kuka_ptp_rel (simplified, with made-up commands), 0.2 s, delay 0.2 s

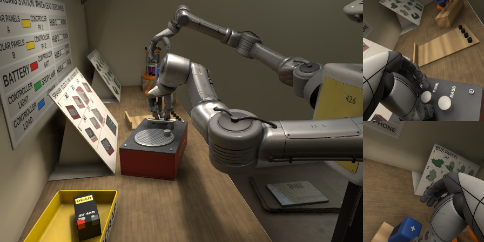R joints 71 92 -49 77 83 -76 27, 635 -684 1094, 1 2 -100, 92 -38 0, 70, tips 12 8 134, 25 94 136, 7 94 135, -11 94 132. L joints 84 14 -60 88 66 -68 32, 620 -236 939, -4 -6 -100, -53 85 -3, 29, tips 15 -27 134, 26 -73 135, 6 -72 135, -11 -45 63. Torso joints 579. Base. Camera 615 645 1271, -7 -93 -36, -100 6 2

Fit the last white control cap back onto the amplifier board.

L: PTP_REL {A1 0.17, A2 0.11, A3 0.17, A4 0.10, A5 0.20, A6 -0.19, A7 0.01}
L: GRIP(34.2)
L: SET_ring({ring_x 0.0, ring_y 0.1, ring_z 1.1})
